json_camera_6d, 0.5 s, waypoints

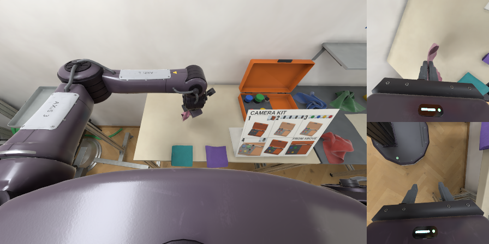R 336 380 632, -15 30 94, 2 -95 31, 55. L 40 -76 638, 2 1 100, 43 90 -2, 3. Base. Head 0 60. Camera 728, 0 -49 -87
{"right": {"position": [0.336, 0.380, 0.632], "rotation": [-0.989, -0.064, -0.136, 0.020, -0.951, 0.307], "gripper": 0.055}, "left": {"position": [0.040, -0.076, 0.638], "rotation": [0.903, -0.429, -0.010, 0.428, 0.903, -0.019], "gripper": 0.003}, "base": [0.000, 0.000, 0.000], "head": [0.001, 1.051]}

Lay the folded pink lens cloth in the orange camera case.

{"right": {"position": [0.335, 0.381, 0.630], "rotation": [-0.989, -0.064, -0.136, 0.019, -0.952, 0.307], "gripper": 0.055}, "left": {"position": [0.038, -0.075, 0.638], "rotation": [0.903, -0.429, -0.010, 0.429, 0.903, -0.019], "gripper": 0.006}, "base": [0.013, -0.014, -0.021], "head": [0.002, 1.050]}
